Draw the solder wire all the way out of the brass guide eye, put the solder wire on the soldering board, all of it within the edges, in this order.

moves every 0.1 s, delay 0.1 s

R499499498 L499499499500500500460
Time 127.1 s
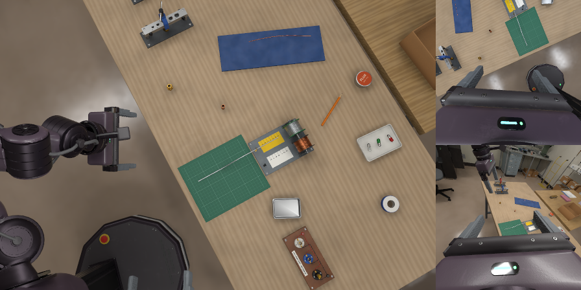C580 R472692217499539592594468514110e502715109 L450719289538592513500514401110e349654275

L502502498500499500460
L506506498500499499460e507505511
L514512498500498497500e513508518
L522520498500495496460
L530527498499494495460
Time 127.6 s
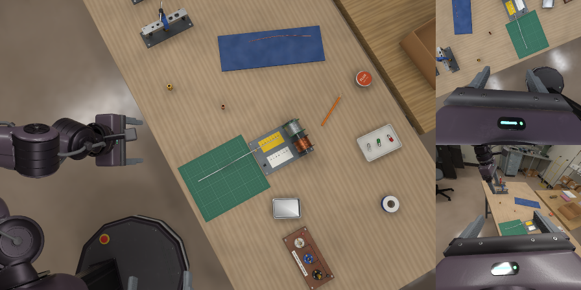C580 R472692217499539592594468514110e502714109 L455723289540591514503514401073e351656279

L536532497499493494470
L538534497499492494500
L538534497500492493500
L538534497500492493500
L538534496499492493500
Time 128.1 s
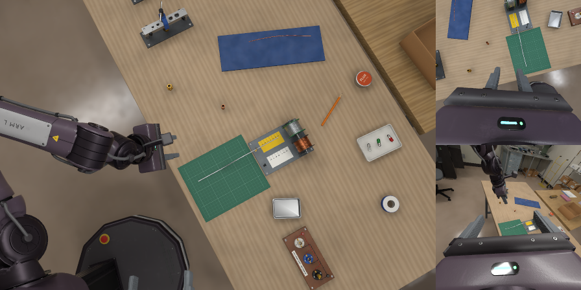C580 R473692217499539592594468514110e502714109 L475742289547586519518511402036e371667298

L538534497499492493500
L538534497500492493500
L538534497500493493500
L538535497500493493500
L538534497500492494500
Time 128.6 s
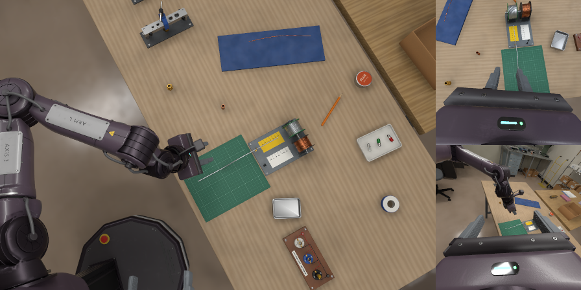C580 R472692217499539592594468514110e502714109 L496761288554581524533506406036e389697304

L538534497499492494500
L536531498499493493500
L531528498500494494500
L523521499500495495500
L515512499500497496500
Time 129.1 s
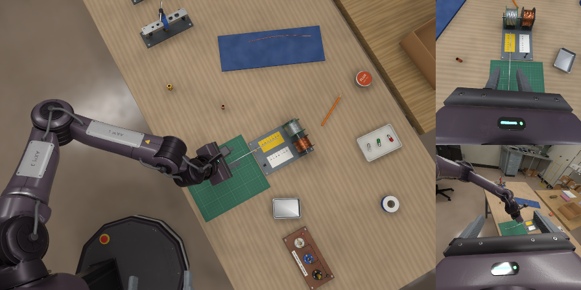C580 R472692217499539592594468514110e502714109 L515779288558575530545501411036e402718299

L507505499501498498500
L502501499
hold
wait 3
L499498499
L499497498
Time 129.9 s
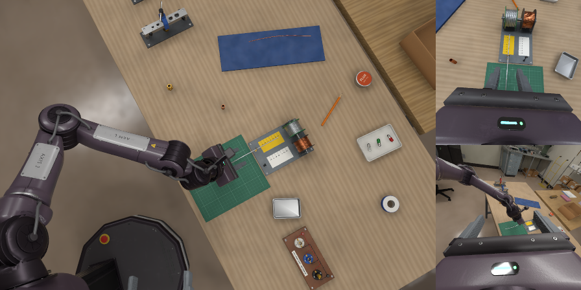C580 R472692217499539592594468515110e502714109 L518782288559574533548500412036e404721297

hold
hold
L500500499
L500503499
L500508500
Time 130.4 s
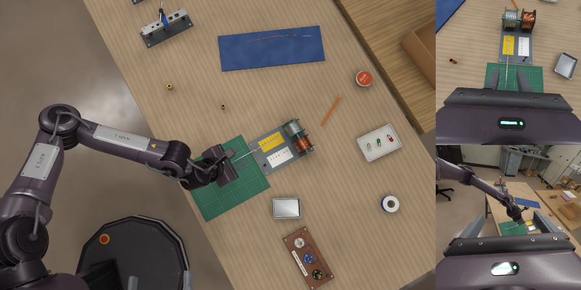C580 R472692217499539592594468514110e502714109 L519782288559574533548500412036e404721297

L500517501499500500500
L501525501499500501500
L501527500
L500523499
L499517499
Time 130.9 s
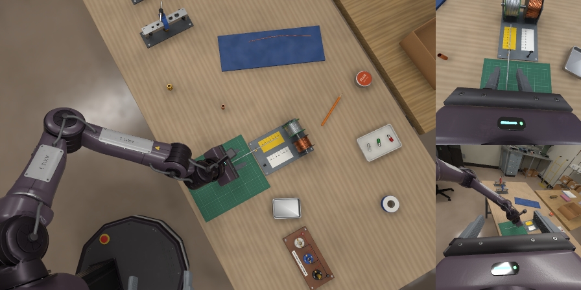C580 R472692217499539592594468514110e502714109 L519793289558575532548500412036e405724295

L499510499
L499505499
hold
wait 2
L500498499500500500464
hold
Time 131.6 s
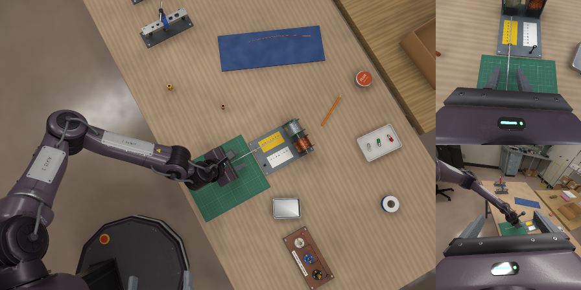C580 R472692217499539592594468514110e502714109 L519798288558575532548500412036e406726294

hold
L499499499
hold
hold
hold
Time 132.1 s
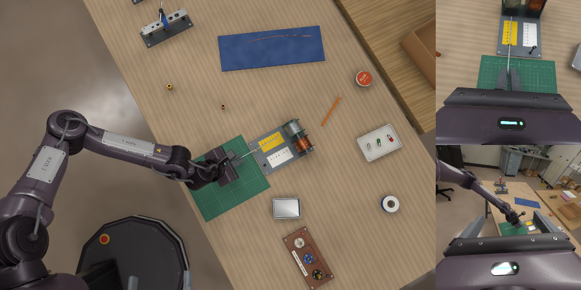C580 R472692217499539592594468514110e502714109 L519798288558575532548500412002e406726294

hold
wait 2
L494499497
L488499493
L481499489
L475499487
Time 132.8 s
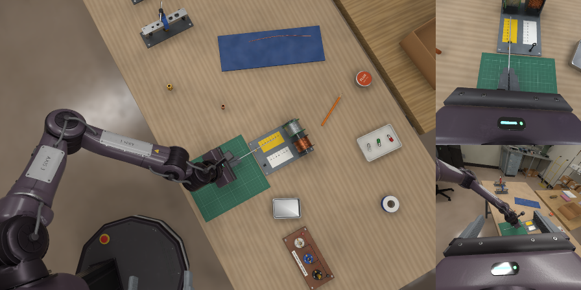C580 R472692217499539592594468514110e502714109 L517798287558575532548500412001e404725295

L472499485
L471499484
L472499484
L472499485
L476494487
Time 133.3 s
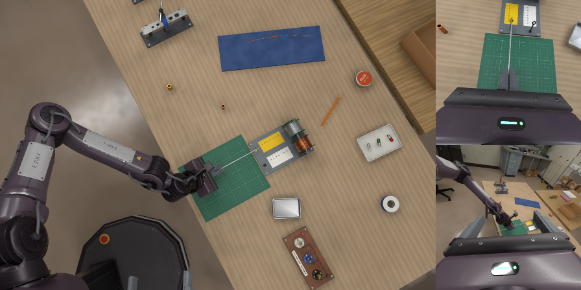C580 R472692217499539592594468515110e502714109 L503797279558575532548500412001e396720298

L481488490
L490477494
L498467498
L506462502500502500500
L513463506500504500500
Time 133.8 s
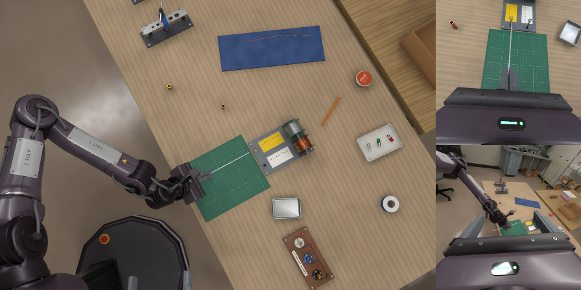C580 R472692217499539592594468515110e502714109 L495788275558575532548500412001e391713300

L521470512500508501500
L529479517500512501500
L536487520500515500500
L539490521500516500500
L535492519500515500500
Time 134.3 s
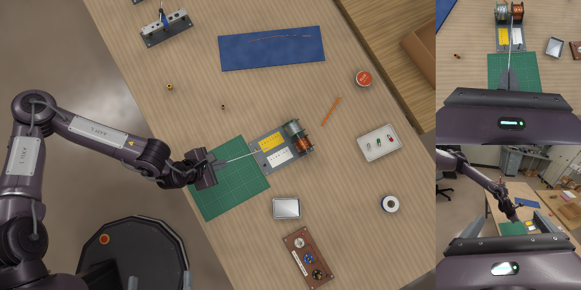C580 R472692217499539592594468514110e502714109 L508774283563575521531500405001e395710302

L528493516500512499500
L519494510500508499500
L511495505500505500500
L504497502
hold
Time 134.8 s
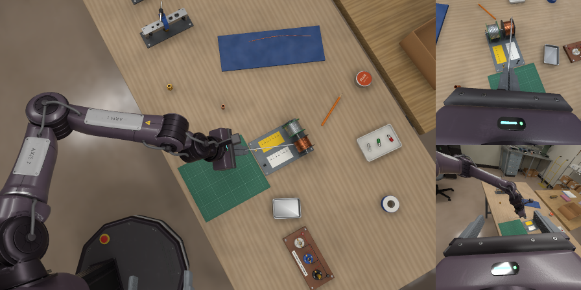C580 R472692217499539592594468514110e502714109 L522771291566575508512500401001e402713301

hold
hold
hold
B501502500
B505508500
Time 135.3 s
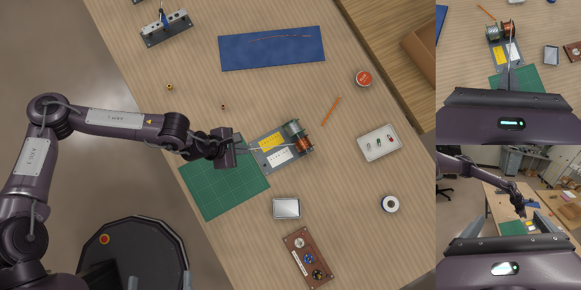C580 R472692217499539592594468514110e502714109 L522771292566575508512500401001e402713301

B510517500
B516525500
B521533500
B525540500
B528547500
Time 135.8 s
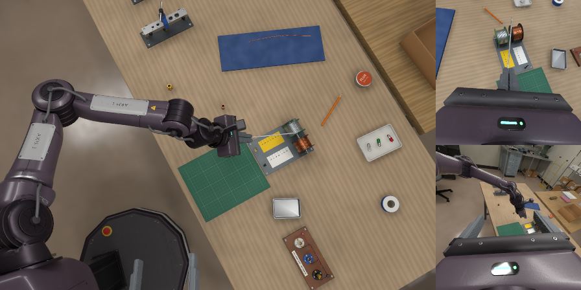C580 R475692228499539592594468514110e505715121 L526771303565575508512500401001e406713313

L499499501500501499500 B531551500
L498499500 B533554499
L498499500500500500500 B535556499
B535557500
L500499499 B535556500
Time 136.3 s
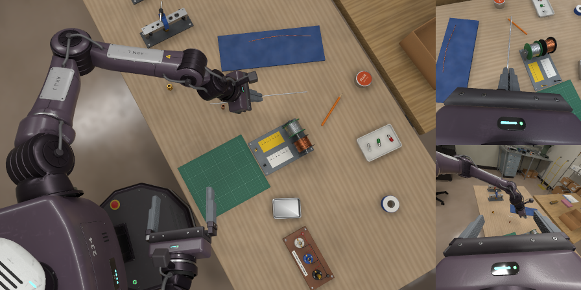C580 R484692260499539592594468514110e513714153 L534771335566575507511500401001e414713345

B533555500
B531552500
R498499497 B529547500
B526540500
B521534500
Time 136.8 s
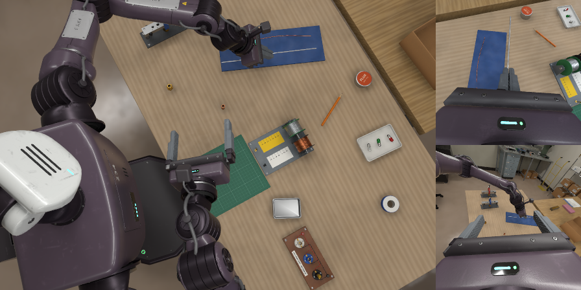C580 R492692294499539592594468514110e521714186 L542772369566575507511500401001e422713378

B516527500
B511518499
B506509500
hold
hold
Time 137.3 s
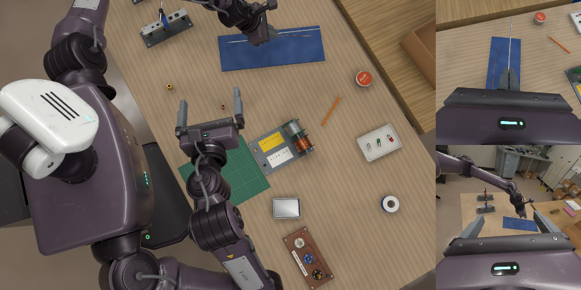C580 R496692309499539592594468514110e525714200 L547772384566575507511500401001e426712393

hold
hold
hold
hold
hold
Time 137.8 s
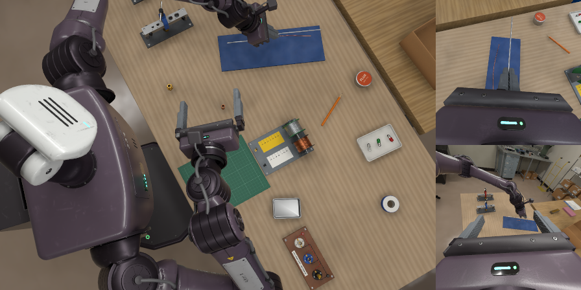C580 R496692308499539592594468514110e525714201 L546771383566575507511500401001e426713393

hold
hold
hold
hold
L500504499500500501500
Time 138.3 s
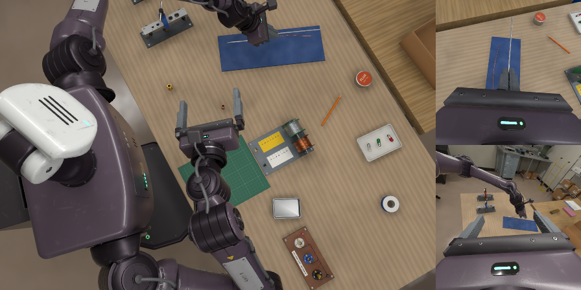C580 R496692308499539592594468514110e525714201 L546771383566575507511500401001e426713393

L501510499500500502500
L502520498500500503500
L502528498500500505500
L503536498500499507500
L504539498500499507500
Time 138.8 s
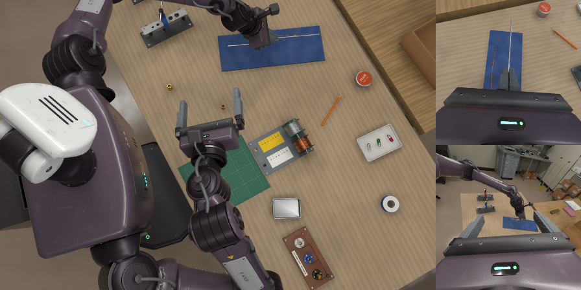C580 R496692308499539592594468514110e525714201 L547780383562578507511500401001e430716391

L503537498499499506500
L502529499500500504500
L500519499
L498511499
L499504498
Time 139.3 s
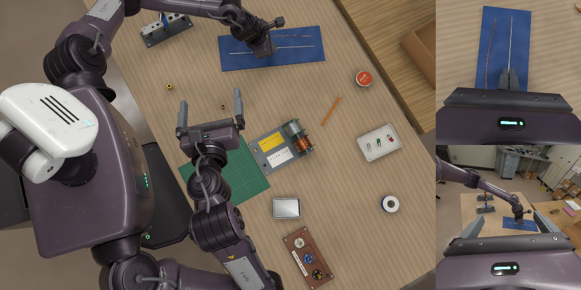C580 R496692308499539592594468514110e525714201 L549798383554584507512500401001e437723386

L499501498
hold
hold
L499499500500499500535
hold
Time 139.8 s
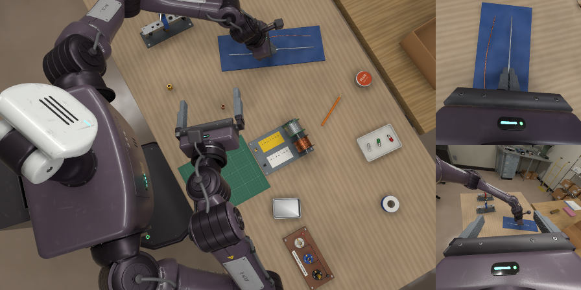C580 R496692308499539592594468514110e525714201 L549800383554584507512500401001e437724386

L499499499500500500500
hold
hold
hold
hold
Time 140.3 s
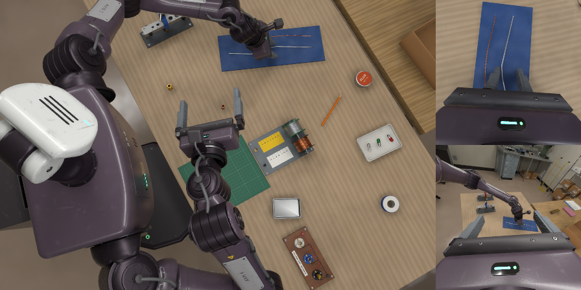C580 R496692308499539592594468514110e525714201 L549800383554584507512500401036e437724386

hold
L498492499
L496485498
L490473498
L483464497500500499500
L474459497500500496500
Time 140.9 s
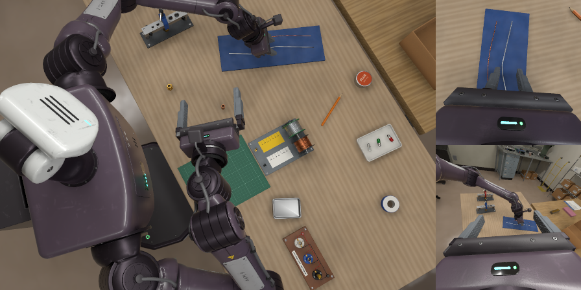C580 R496692308499539592594468514110e525714201 L546791382555583507512500401036e435721388

L467460496501500495500
L466462496501500495500
L470467495500500495500
L479477496500501496500
L488486497
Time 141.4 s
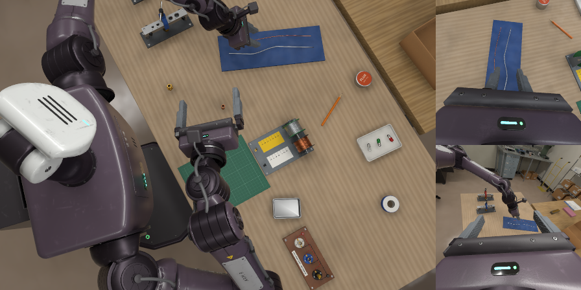C580 R496692308499539592594468514110e525714201 L530772380562578508513500401036e417704395

L495493498500500499500
L498498499
hold
hold
hold
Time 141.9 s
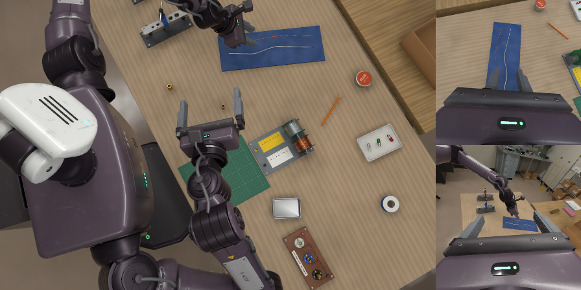C580 R496692308499539592594468514110e525714201 L528769380563577508512500401036e413699396

hold
hold
hold
hold
hold
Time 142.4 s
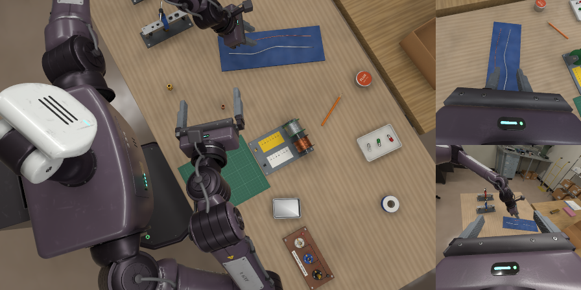C580 R496692308499539592594468514110e525714201 L528769380563577508512500401036e413699396

hold
hold
hold
hold
hold
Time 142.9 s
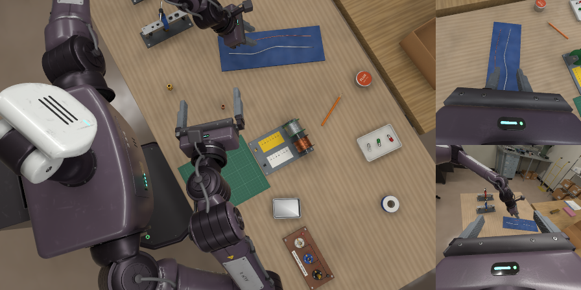C580 R496692308499539592594468514110e525714201 L528769380563577508512500401036e413699396

done
